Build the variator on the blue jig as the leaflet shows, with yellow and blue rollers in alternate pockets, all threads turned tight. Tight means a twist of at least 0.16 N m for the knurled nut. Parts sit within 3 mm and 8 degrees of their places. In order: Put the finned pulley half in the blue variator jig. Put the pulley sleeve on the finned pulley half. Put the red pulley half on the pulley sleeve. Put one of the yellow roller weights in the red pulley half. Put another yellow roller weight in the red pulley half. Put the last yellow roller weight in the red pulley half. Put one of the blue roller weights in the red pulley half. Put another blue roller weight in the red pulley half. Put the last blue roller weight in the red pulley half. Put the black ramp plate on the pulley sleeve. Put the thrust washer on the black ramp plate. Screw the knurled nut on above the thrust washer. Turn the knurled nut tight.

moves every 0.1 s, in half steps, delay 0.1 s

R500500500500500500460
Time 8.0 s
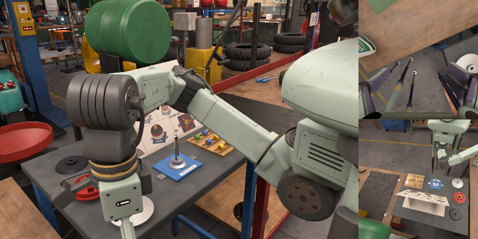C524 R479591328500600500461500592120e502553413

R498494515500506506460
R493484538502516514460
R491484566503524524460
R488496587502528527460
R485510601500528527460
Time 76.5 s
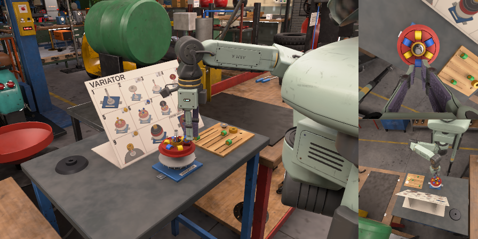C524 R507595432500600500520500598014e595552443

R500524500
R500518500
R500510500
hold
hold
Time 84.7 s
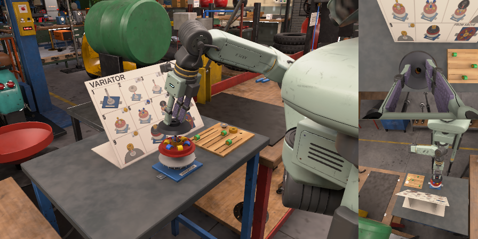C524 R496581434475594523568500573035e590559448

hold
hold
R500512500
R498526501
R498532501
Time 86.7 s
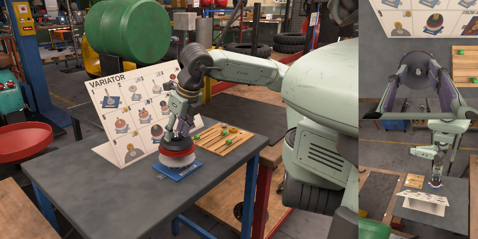C524 R496594435475594524569500573051e593565449

R507462496502502499500
R521440503504506499500
R541428517509512498500e521468482
R555444542510516499500
R561476567510516499500e563488472
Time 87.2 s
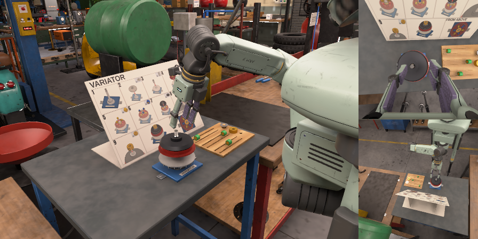C524 R504581438478593530574496567052e597559445

R560506583509512498500e577494467
R558522590509512498500e570512474
R552530590509510498500
R552534590509510498500
R552532587508510501500
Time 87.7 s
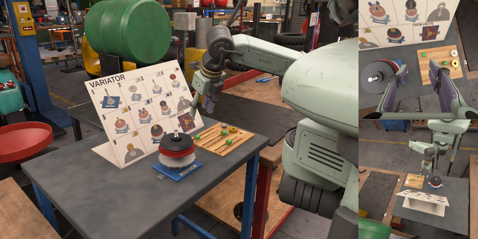C524 R518585459483591538580491560052e611562440

R551532589508510501500
R551532589508510501500
R549532587510510499500
R549534587510510499500
R549536587508512501500
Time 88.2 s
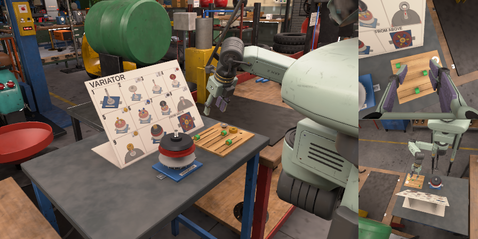C524 R533595484487588546585486551052e623573436

R544540578508510501500
R535542562508508501500
R523534538507506499500
R509516516
R500502503
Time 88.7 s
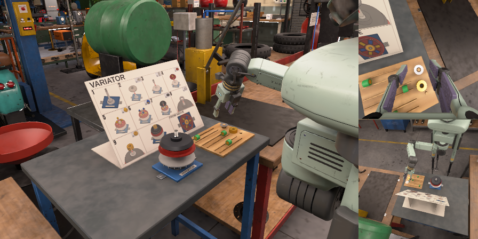C524 R541603498490585551588484544052e627578434

R497500500501500502500
hold
R500500500
R501504502492500497500
R503512503476500494500
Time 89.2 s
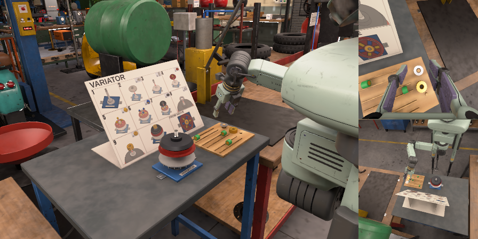C524 R541603498490586550588484544052e627578434

R504522507462500493500
R505528509451500490500
R506532510447500488500e445474532
R505534509448500489500e444458525
R505534506461500492500e455466518
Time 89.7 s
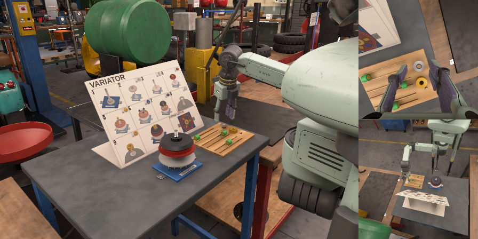C524 R543611500498599510587497548052e614573442

R503536503478500496500e474492512
R501530502e492508507
R501516502
hold
hold
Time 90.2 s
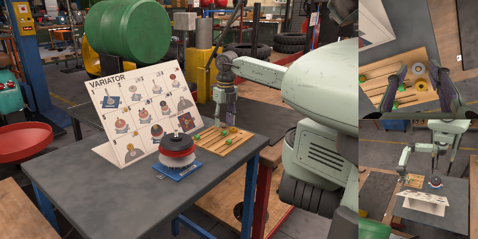C524 R543617501500600500587500549052e611573444

R500500500500500500467
hold
hold
hold
hold
hold
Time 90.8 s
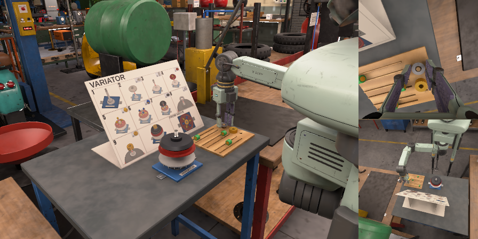C524 R543617501500600500587500549031e611573444

hold
hold
R500494500
R500470500
R496446495
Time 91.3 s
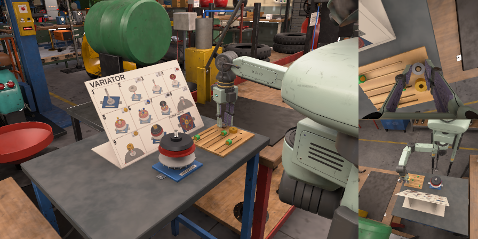C524 R543616501500600500587500549030e611571444

R479434470500496500500
R461438443499490498500
R448446426499488498500
R445458418500490500500
R442464415500490500500
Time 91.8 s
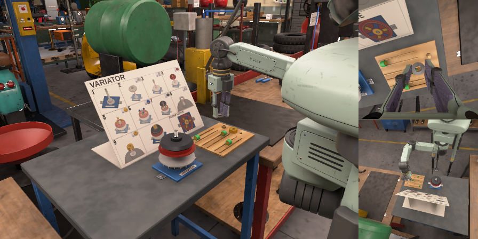C524 R536601491500600500585500553030e609564442

R441464414497490500500
R441466414497490500500
R441468414498490501500
R442468415498490501500
R441466414497490500500
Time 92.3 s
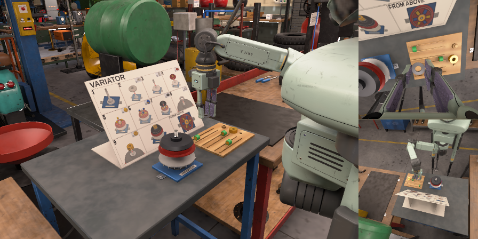C524 R519591466500600501579500561030e601555442

R441466414499490498500
R441468414500490500500
R439474412498488501500
R441482414498488501500
R452504430498490501500
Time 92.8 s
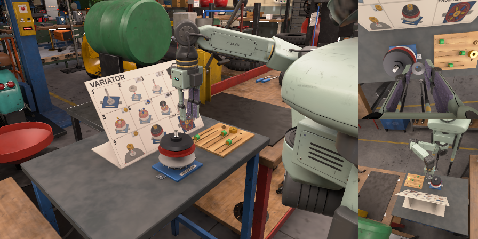C524 R503583443500600500573500569030e588547442

R467522450498490501500
R482522473
hold
hold
hold
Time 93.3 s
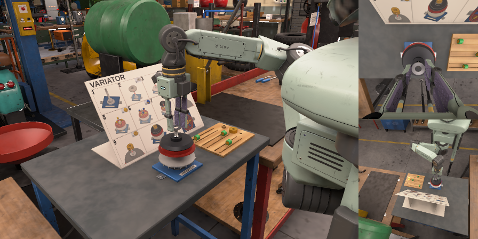C524 R497586434500600500569500573030e584547443

hold
R498508501
R498518501
R498522501e499514508
R501522502e501516507
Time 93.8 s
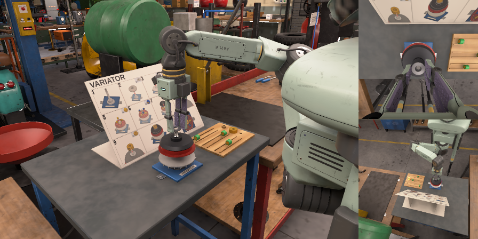C524 R496589434500600500569500573030e584549444

R501522502
R500520500
R499512498
R500506500
hold
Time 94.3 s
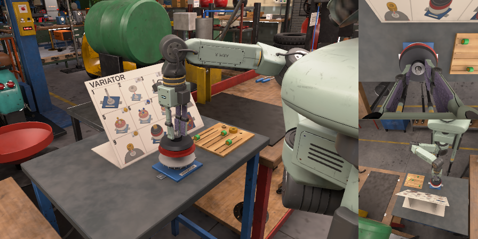C524 R496593435500600500569500573030e584551445

hold
R500502500500500500522
hold
hold
hold
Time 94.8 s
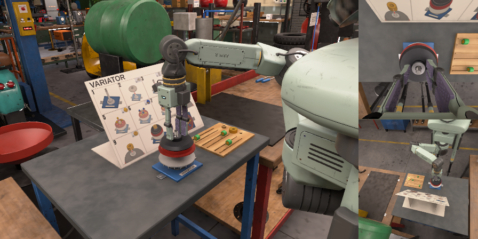C524 R496593435500600500569500573045e584551445

hold
hold
R501484502503498500500
R503454503506494500500
R516434515511484501500
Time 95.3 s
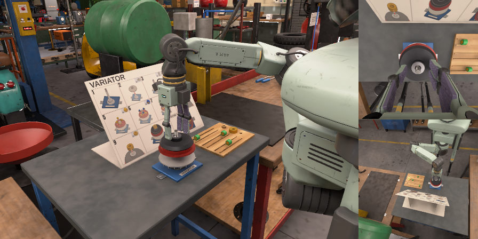C524 R497589435500600502567499574052e584549444

R540434537521472500500
R563460557527466500500
R576496569527468500500
R582526572524472497500
R580540571520474496500
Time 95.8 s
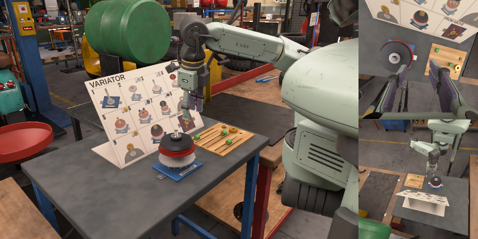C524 R511582447496598520548484586052e596550441

R580544571520476496500
R577542570520478496500e590532466
R580544571522478494500e589528456
R578542568520478493500e582542460
R579546569520478493500
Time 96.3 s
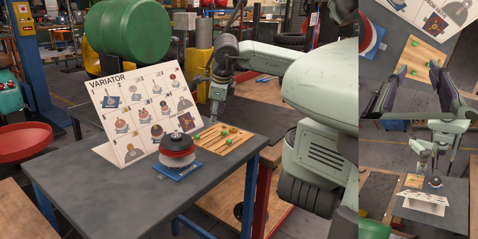C524 R534594467494592539525464590052e623564433

R576548569520478493500
R570550561520480493500
R555548548519482491500
R536540532515486492500
R513518512
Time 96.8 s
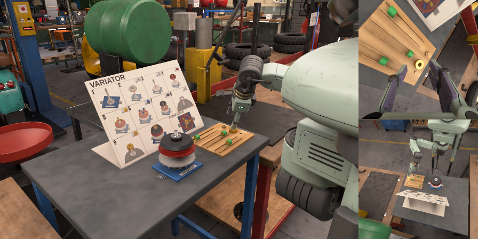C524 R550606481492586551508449586052e637576424

R501504502
hold
hold
R501506510485500498500
R500512518466500495500
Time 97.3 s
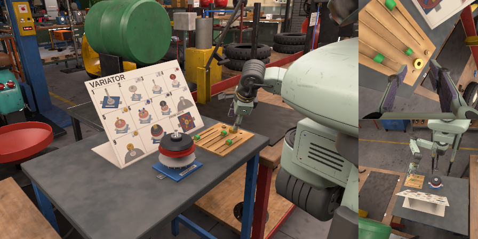C524 R551607483493587549506451587052e637578424

R501516526454500493500
R500518527448500492500
R500520527448500492500e443472544
R500524524454500493500e443468539
R500528516471502494500e463474522
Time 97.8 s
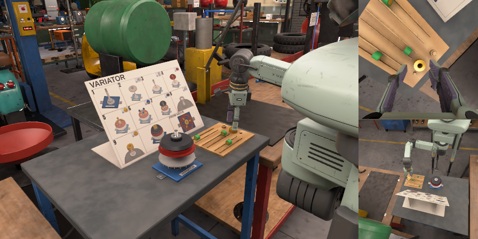C524 R551613489498600507504493600052e624572435

R499532508486500496500e482480507
R501522504496500498500e496486498
R501508502
hold
hold
R500500500500500500469
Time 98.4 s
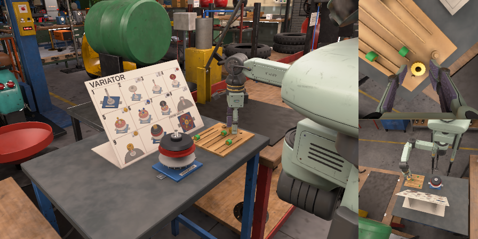C524 R551617491500600500504500600052e621569436

hold
hold
hold
hold
hold
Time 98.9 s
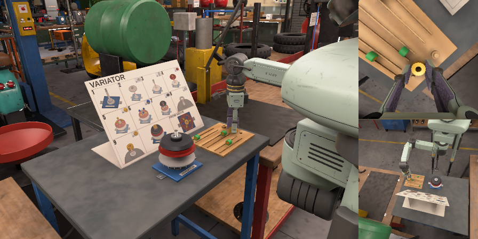C524 R551617491500600500504500600033e621569436

hold
hold
R500484500501498502500
R499456498501494502500
R487434485500468500500
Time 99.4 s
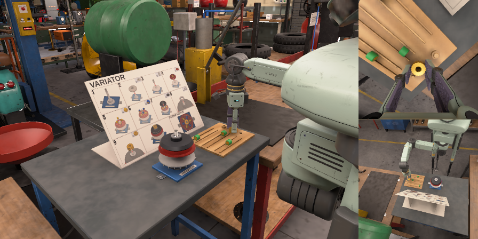C524 R551615491500600500503500600032e621568436

R466432464499426498500
R446442444500396497500
R434448430500386500500e473472508
R429454424500386500500e467466508
R427458423498388501500e461482516
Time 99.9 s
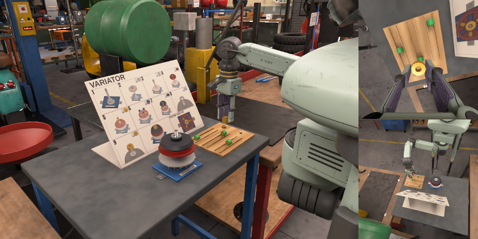C524 R539599478500600501433500574032e615561438

R424462423497388500500e451498526
R426462424499388498500e450482519
R425460420500386500500e445474516
R426460421498390501500e438484520
R426462424497388500500
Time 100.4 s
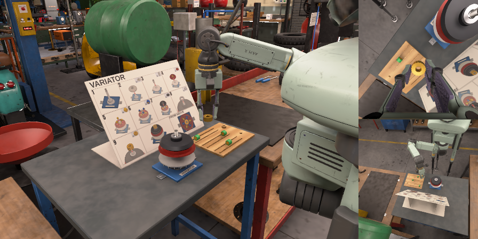C524 R519589458500600501402500480032e601557443

R427464426499390498500e425484518
R429470424500388500500e425480512
R435478429500388500500e427498516
R446496444498392501500e430524524
R461518462498406501500e446538523
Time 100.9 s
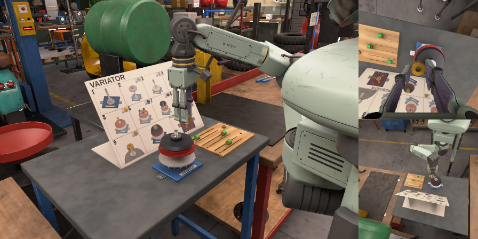C524 R502581440501600501457501410032e585555447

R477524477498432501500
R491514489500466500500
hold
R500498500500500500500
hold
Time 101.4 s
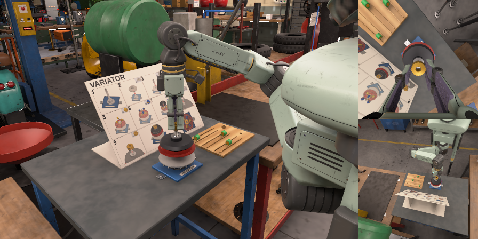C524 R496584434500600500505500400032e577561451

R501504502
R501514502
R501520502
R500524500
R500518500
